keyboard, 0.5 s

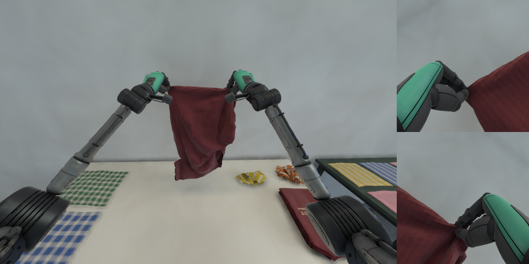R 139 75 612, -19 42 89, -10 -91 41, 0, tips 15 36 124, 22 48 125, 5 50 126, -13 47 122, -28 49 110. L -137 82 614, 20 43 88, -10 90 -42, 0, tips 17 -49 120, 16 -61 126, 4 -47 121, -12 -49 122, -28 -52 109. Base. Head 0 26. Camera 1546, 0 44 90, 100 0 0

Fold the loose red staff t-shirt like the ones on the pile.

R> d1 f48 w64 i1 e1 L> f49 w63 i1 q1
